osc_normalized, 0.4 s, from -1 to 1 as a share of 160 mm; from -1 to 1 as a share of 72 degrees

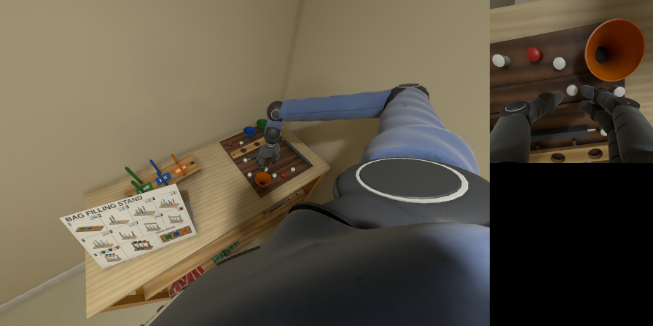R 544 -463 79, 1 -1 -100, 21 98 -1, 30, tips 0 -27 176, 15 26 178, -15 26 178. Base. Head -31 53. Camera 118 -49 868, 51 -31 -80, -52 -85 0

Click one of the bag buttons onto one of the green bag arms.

[-0.005, -0.001, -0.044, 0.000, 0.000, 0.000, 0.61, 0.000, 0.000, 0.000, 0.000, 0.000, 0.000, 0.000, 0.000, 0.000, 0.000, 0.000, 0.000, 0.000, 0.000]
